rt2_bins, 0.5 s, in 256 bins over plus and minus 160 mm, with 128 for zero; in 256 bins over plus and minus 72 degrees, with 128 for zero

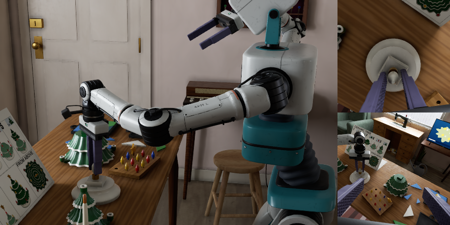R 357 -178 462, 74 45 -50, 56 -83 9, 128. L 579 229 92, 0 0 -100, 77 -64 1, 31. Base. Camera -59 1443 689, 29 -91 -29, -95 -31 1

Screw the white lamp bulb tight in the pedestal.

0 128 128 128 128 128 128 0 128 128 128 128 128 232 192 128 128 128
